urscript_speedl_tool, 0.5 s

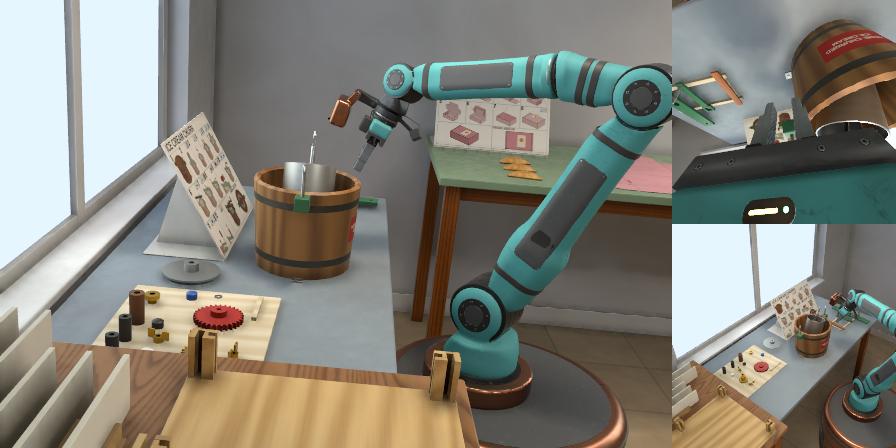R 91 430 1785, -40 91 1, -7 -2 -100, 22. Base. Camera 645, 2 31 95, 100 -8 0

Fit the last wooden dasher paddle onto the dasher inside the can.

speedl(in_tool([0.012, -0.226, 0.142, 0.02, 0.08, 0.02]), a=5)
rq_move(203)
set_base([0.000, 0.000, 0.000])
